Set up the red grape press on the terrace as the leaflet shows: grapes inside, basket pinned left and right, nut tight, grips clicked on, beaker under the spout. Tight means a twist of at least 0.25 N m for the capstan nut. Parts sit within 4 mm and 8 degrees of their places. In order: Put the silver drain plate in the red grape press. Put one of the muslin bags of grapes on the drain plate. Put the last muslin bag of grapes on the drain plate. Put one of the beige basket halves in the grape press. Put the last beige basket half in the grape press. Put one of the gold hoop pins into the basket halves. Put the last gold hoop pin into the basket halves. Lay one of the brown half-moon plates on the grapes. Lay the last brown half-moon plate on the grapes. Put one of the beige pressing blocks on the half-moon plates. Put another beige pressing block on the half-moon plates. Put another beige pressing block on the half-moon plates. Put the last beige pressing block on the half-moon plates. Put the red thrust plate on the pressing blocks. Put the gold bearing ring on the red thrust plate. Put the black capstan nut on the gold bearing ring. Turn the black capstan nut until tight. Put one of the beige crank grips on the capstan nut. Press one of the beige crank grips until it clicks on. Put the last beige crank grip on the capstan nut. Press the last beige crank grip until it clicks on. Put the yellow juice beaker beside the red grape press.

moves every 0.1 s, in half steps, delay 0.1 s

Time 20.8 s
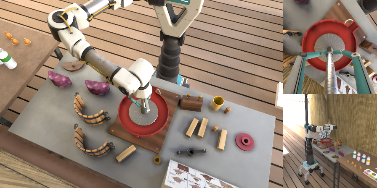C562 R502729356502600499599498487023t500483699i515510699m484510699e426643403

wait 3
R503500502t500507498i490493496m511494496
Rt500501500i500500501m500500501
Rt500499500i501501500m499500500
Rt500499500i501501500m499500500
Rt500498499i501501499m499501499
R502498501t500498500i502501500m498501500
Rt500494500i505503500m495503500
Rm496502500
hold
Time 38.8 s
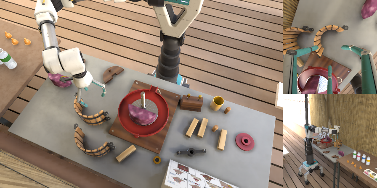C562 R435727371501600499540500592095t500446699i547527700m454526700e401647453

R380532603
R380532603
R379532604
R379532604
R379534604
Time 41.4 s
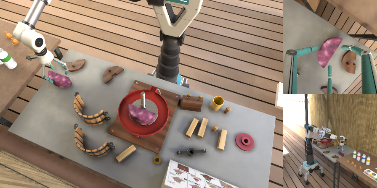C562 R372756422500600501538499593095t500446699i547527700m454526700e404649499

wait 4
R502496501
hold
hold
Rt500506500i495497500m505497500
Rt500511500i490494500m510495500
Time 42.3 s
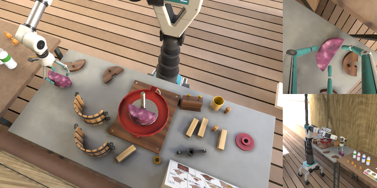C562 R372759422500600501538500593095t500446699i547527700m454526700e404650498

Rt500512500i490494500m510494500
Rt500499500i490494500m510494500
Rt500504499i496498499m504498499
Rt500519497i479488495m520488495
Rt500536492i464479487m536479487
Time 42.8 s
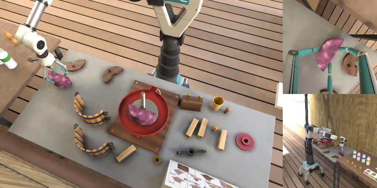C562 R372759422500600500538500593072t500452700i534520700m466520699e404650498

Rt500541489i458474483m542474483
R504482500t500541489i467474486m534474485
R507460500t500543489i471471487m532469485
R525440494500498500500t500540490i475471488m528470487
R555432486500494500500t500538491i478472490m524471489
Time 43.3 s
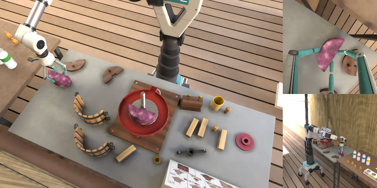C562 R372757422500600501538499593055t500457698i521519697m478520697e404649499

R593432477500482500500t500536492i480474491m521472490
R624438469500464500500t500535492i482474492m519472491
R643444465500442500500t500535493i483475493m518472492
R650448464501420498500t500535493i484475493m517473492
R651448463501404498500t500535493i485475493m516473492
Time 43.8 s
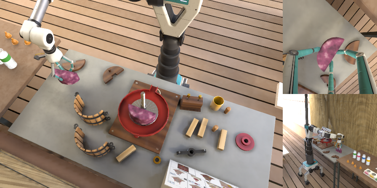C562 R390745417499600500521500598056t500456699i522518698m477519698e405648502

R652448461499396497500t500535493i487476493m515473492
R651448463499392497500t500535493i488476494
R651448463499390497500m514473492
R651448463501390498500t500536492i487475493m515473492
R653450464501392498500
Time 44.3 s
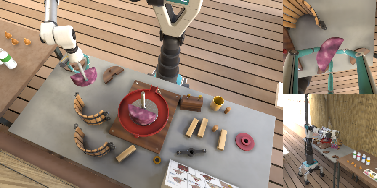C562 R422735409500600500449500586056t500455699i523517698m476518698e403648494

R654450462500392500500
R651450463498392499500t500537492i488475493m514472492e489478383
R652452461499390497500e494464366
R653456464501390498500i490474493m513471492
R657464464501386498500
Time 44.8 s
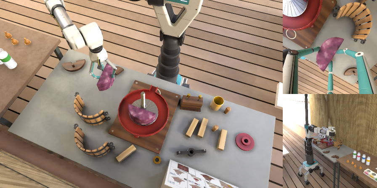C562 R453725400500600500403500523056t500454699i523517698m476517698e399648470

R655472463500388500500
R654480457498388499500t500539491i489473493m514471492
R653488447499388497500t500540490i489472492e567494328
R642492427499392497500e579496338
R623496404501402498500t500540491e585496355
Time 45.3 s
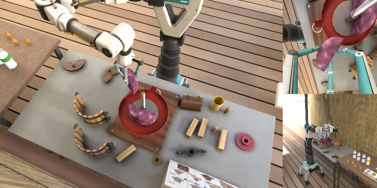C562 R486721391499600500418499443056t500453699i523516698m477517698e408644430

R594496386498422499500e578500386
R563498377498444499500e564504417
R534506392498466499500t500542490i487473492m513470491e544510447
R515520425e524516472
R505526461498494499500e508518491
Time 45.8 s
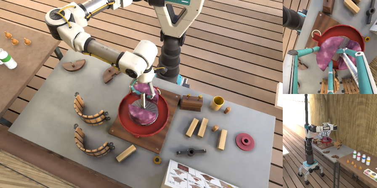C562 R504721368500600500459500409056t500453699i524515698m477516698e424644405

R502518485e500512500
Re495506504
hold
hold
hold
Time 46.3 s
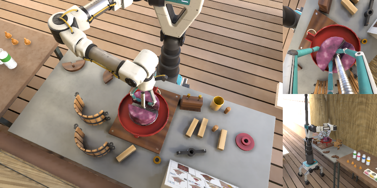C562 R505725363500600500462500408056t500453699i524515698m477516698e426646403

hold
R503496502
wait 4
R503496502
hold
hold
R502504501
R500512500500502500500
R498520499500504500500
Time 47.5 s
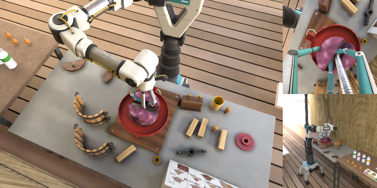C562 R505726363500600500462500408056t500453699i524515698m477516698e426646403

R499520497
R501512498500504500500
R503504499
hold
hold
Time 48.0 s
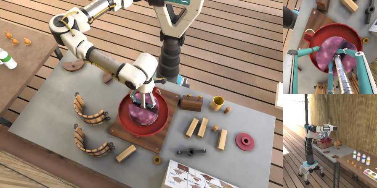C562 R504729362500600500459500409056t500453699i524515698m477516698e426648403

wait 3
R502500501t500522497i492489497m509489497
Rt500499500i500500501m500500501
Ri501500500m499500500
Rt500499500i502500500m498500500
Rt500499500i502500500m498500500
Rt500499500i503501500m497501500
Rt500492500i514506500m486506500
Rt500491501i519509501m478509501
Rt500495500i514507501m485506501
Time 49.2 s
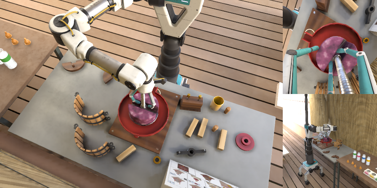C562 R504730362500600500459500409069t500447699i530519698m471520698e426648403

Rt500501500
Rt500504500
Rt500504500m500499500
Rt500505500
Rt500505500
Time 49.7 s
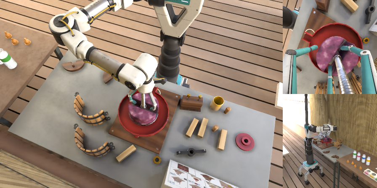C562 R504730362500600500459500409091t500445699i543525699m456526699e426648403

R502490501
R502478501t500501500
R502468501
R503462502
R503468502
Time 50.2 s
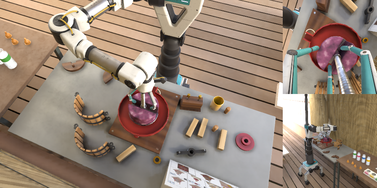C562 R504727362500600500459500409088t500449699i543525699m456525699e426647403

hold
hold
hold
hold
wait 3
R503472502t500506500i495497500m505497500
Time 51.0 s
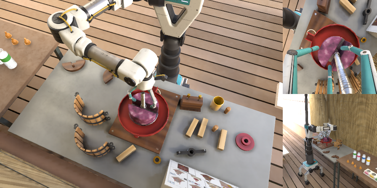C562 R504723363500600500459500409088t500449699i543525699m456525699e426645403

R503444507t500511500i490494500m510495500
R501406526500504500500t500512500i490494500m511494500
R495382551500512500500t500512500i490494500m510494500e480440530
R489374568500524500500t500512500i490494500m510494500e472430542
R481382570500536500500t500501500i499499500m501499500
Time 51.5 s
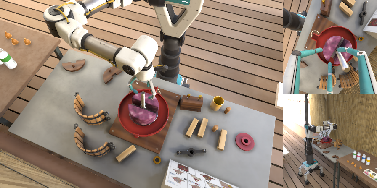C562 R504708367500600499456500410057t500466699i530518699m469518699e424639405

R471418567502552501500t500510498i487492497m513493497
R458458559502568501500t500503500i498499500m502499500
R433500541502590501500t500504501i497498501m503498501
R412526522502610501500t500508498i489494498m511494498e439516589
R398544499503626499500t500522493i473484490m527484490e443526591
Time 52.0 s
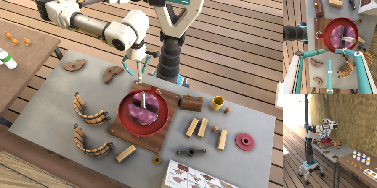C562 R494696379500600499420499440041t500473699i523513699m477513699e417630417

R393550480503632499500t500498501i503501501m498501501e452528583
R392552466502636501500e459526571
R392552458499636502500t500487504i516510505e470524561
R393552457499636502500e475524557
R393552457499634502500
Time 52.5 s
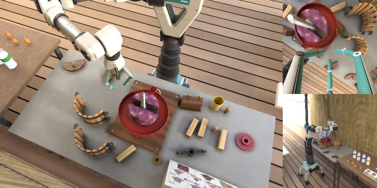C562 R471707374500600501406500533039t500474700i522513699m478512700e407635433

R393550457499636502500
R393552457501636503500
R394550455499636502500
R392552454499634502500e492518521
R390554455499634502500
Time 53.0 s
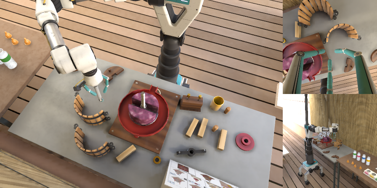C562 R448719364501600501476499597040t500474700i523513699m478513700e404641441

R386554452499628502500
R387556455499604502500
R395556458499576502500
R423556470499542502500
R455554482499520502500
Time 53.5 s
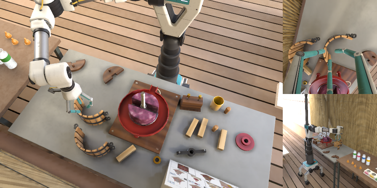C562 R424731355501600501552499586040t500474700i523513699m478513700e404645441

R483538494
R497518498
hold
hold
hold
hold
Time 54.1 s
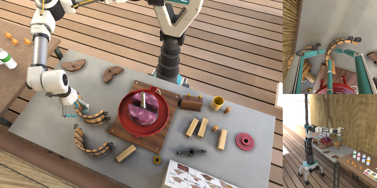C562 R420737353501600500556499583040t500474700i523513699m478513700e404648439

hold
R503514502499500502500
R503530502
R502544504
R502546501
R502544501
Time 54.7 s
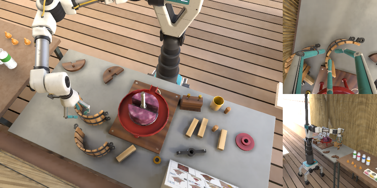C562 R420743353500600500556500583040t500474700i523513699m478513700e404650439

R503540502e502512492
R503526502
hold
hold
hold
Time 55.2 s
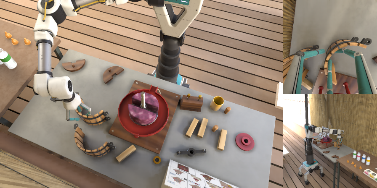C562 R420750353500600500556500583040t500474700i523513699m478513700e405652438

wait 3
Rt500505500i496498500m505498500
hold
Rt500505500i496498500m505497500
Rt500505500i496498500m505497500
Rt500505500i496498500m504497500
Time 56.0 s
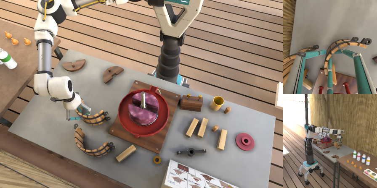C562 R420750353500600500556500583028t500480700i519511699m483510700e405652438

Rt500505500i496498500m505497500
Rt500505500i496497500m505497500
Rt500501500i496497500m505497500
Ri496497501m505497500
Ri496498500m500500499
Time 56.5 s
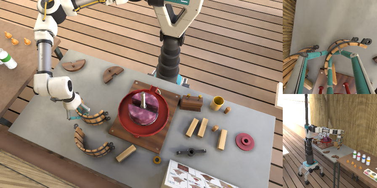C562 R420750353500600500556500583015t500484700i512507699m490506700e405652438

Ri495497500
Ri495497500
Ri495497500
Ri495496499m499500500
Rt500508497i491493495m507495497
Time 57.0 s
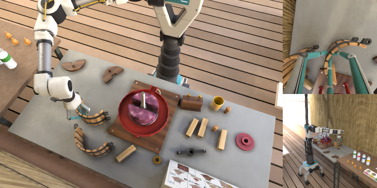C562 R420750353500600500556500583012t500484700i507505701m490506699e405652438

Rt500522491i475484486m525485488
Rt500535484i462476475m538478478
Rt500538482i459473472m538476476
R504482500t500536483i460473472m538476475
R504458500i459473471
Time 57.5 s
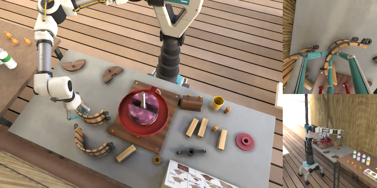C562 R420750353500600500556500583003t500487698i502505698m495505697e405652438

R511422493
R525386485t500534484
R540358473502498501500
R549344464
R554348460503496499500
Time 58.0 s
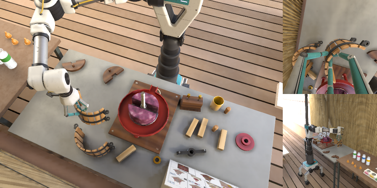C562 R424730350500600500556500583004t500488697i502505698m495505697e405647437

R554362460503496499500e523446453
R566394453505494499500
R582436437505492499500
R604474420508490498500
R618496408509488496500
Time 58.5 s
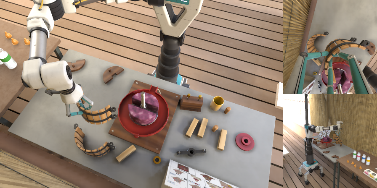C562 R437708339501600502552498585004t500488697i502505698m495505697e411636425

R629506405509488496500
R639508409508486495500
R646508429508486495500
R655508460506486494500
R652508500505488496500e560506447
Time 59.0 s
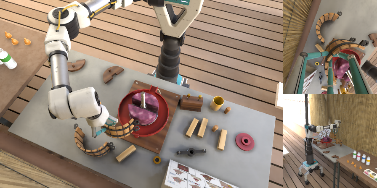C562 R465709321503599510544490589004t500488697i502505698m495505697e430637400

R641508538505490496500e532504475
R610514554
R573528549
R538532530
R517522515
